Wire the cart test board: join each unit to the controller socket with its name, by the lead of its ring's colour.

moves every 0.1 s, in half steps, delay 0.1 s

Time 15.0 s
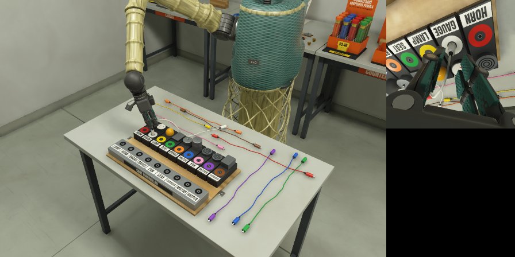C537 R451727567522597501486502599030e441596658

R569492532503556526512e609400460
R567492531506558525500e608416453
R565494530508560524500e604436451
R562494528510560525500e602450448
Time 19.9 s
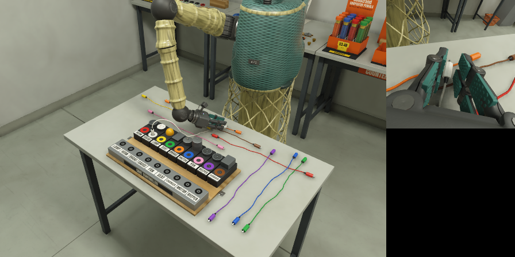C537 R534749591587543523525500403022e468610612

R506508501
R506508501
R500498500
hold
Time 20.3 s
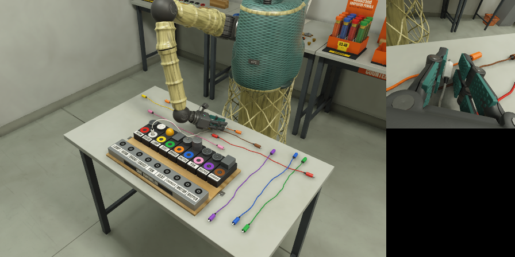C537 R534750591587543522525500403021e468611611

hold
hold
hold
hold
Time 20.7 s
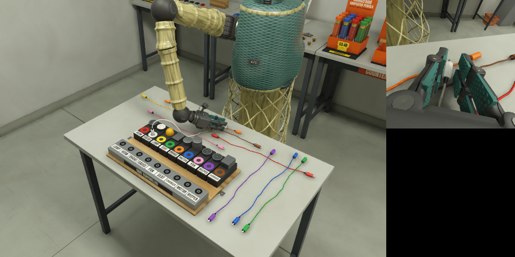C537 R534750591587543523525500403022e468610611

hold
R500498500500498500478
hold
hold
hold
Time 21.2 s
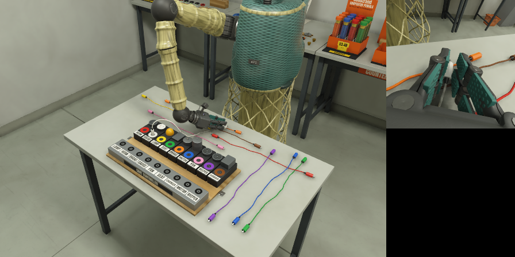C537 R534749591587543523526500403015e468610611

R500494500
R500456500
R500424500
R502440501
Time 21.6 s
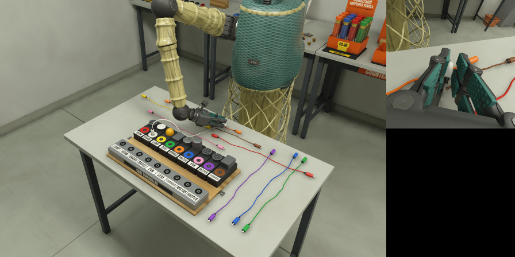C537 R534743591587543523526500403014e469607613

R504478502500500500500
hold
hold
hold
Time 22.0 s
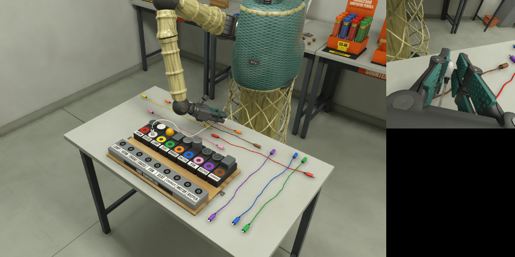C537 R534738591587543523526500403014e470600616

hold
R500500500e485506508
Re462514523
Re451520532
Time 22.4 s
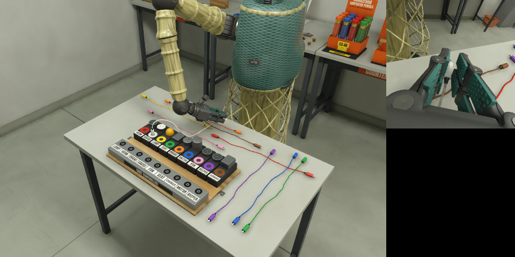C537 R534738591587543523526500403014e469601617

Re450522533
Re450524533
Re453526532
Re453530532
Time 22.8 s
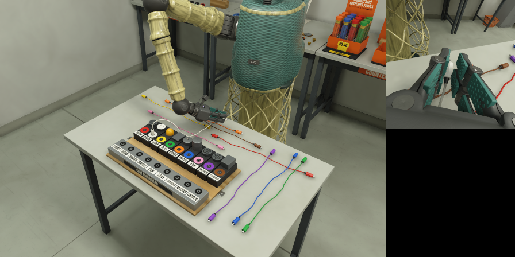C537 R534738591587543523526500403014e458605624

Re455528532
R500496500e460526532
R498472499498504504500e473492540
R494436499498510508500e493442555
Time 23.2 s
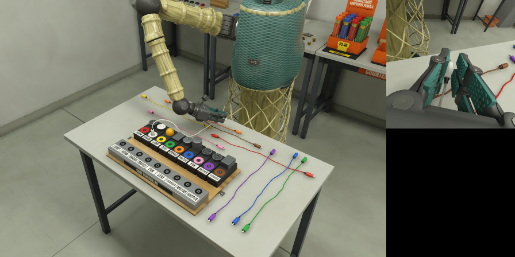C537 R534738591587544523526500403014e449611630

R478406496497518516500e488420592
R459396489497524523500e469428632
R435408479497528528500e483426625
R417428470498532530500e520410595
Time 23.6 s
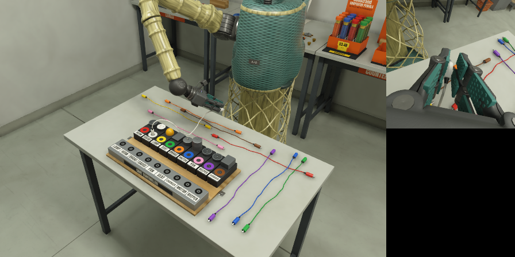C537 R527718589582556509511500401014e444597650

R411450463501536534500
R411464458504538538500
R411474458506540541500
R409484458509542540500
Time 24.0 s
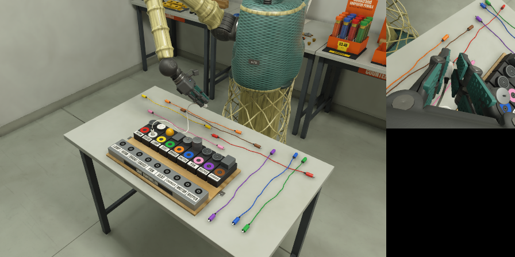C537 R508707581565575489483500401014e452578666

R411492454514542540500
R417496450516542539500
R423496444519542538500e628452421
R425496440522542537500e612474417
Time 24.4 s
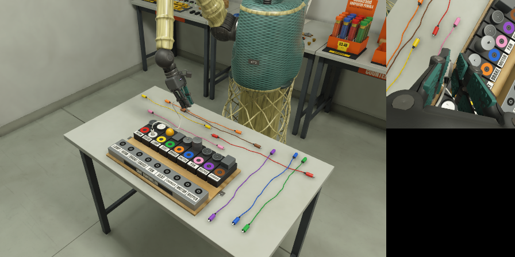C537 R489705571537591481453501412014e476561659

R425500436523542536500e601496407
R426504428526542533500e592514398
R432504420528540529500e597534380
R439504412529540528500e606552367
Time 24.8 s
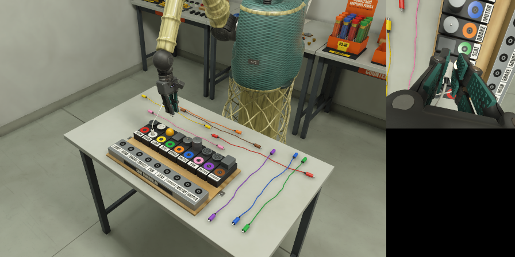C537 R472704557509599492428501431014e497559641

R444506406531538524500e593574365
R450506402531536522500e565594372
R457508396531534520500e544608379
R464512393529534514500
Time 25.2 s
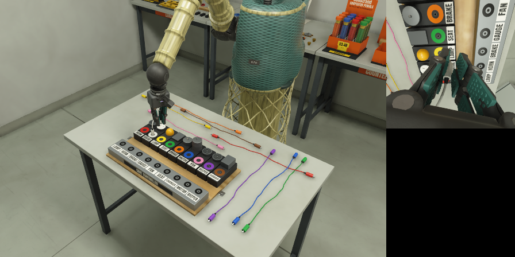C537 R460704537493599514411500454014e514573614

R473516397526530511500e496630404
R476522408524524510500e476634421
R477528420521520508500e469638431
R484540434518518504500e467638444
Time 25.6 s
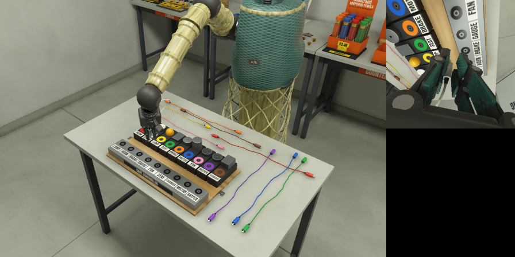C537 R453707516491594534403500475014e514600594

R489552450516516503500
R492560458514514503500
R493568470513512502500
R496590498511510501500
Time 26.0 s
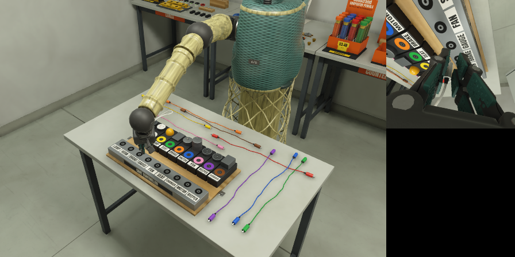C537 R450716505493589545401499487014e506629584

R500598527509508500500
R501568547
R502530550
R504506533
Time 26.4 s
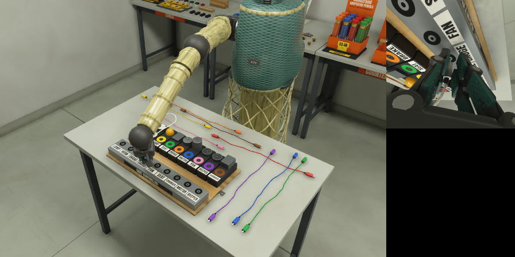C537 R449733511495586550400499492014e503642582

R504502511
hold
hold
hold
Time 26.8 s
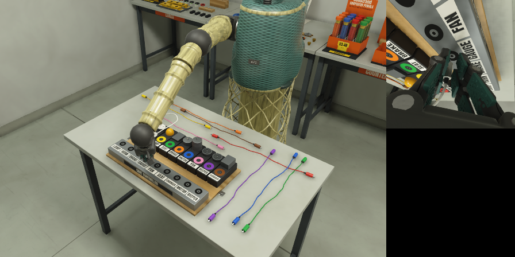C537 R449734514495586550400499492014e505636582

hold
R502498501
R502498501
hold
